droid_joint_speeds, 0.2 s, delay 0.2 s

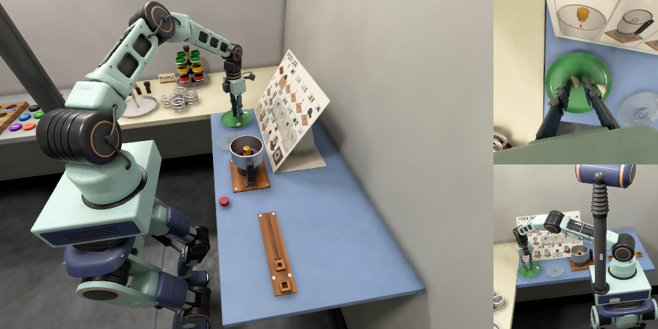R joints -71 68 -27 61 30 57 18, 375 544 829, 0 0 -100, 42 -91 0, 30. Torso joints 387. Base. Camera 320 -415 1435, 6 71 -70, 99 -14 -5

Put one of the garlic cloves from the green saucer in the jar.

[0.00, 0.00, 0.00, 0.00, 0.00, 0.00, 0.00, 0.91, 0.000, 0.000, 0.000, 0.00]
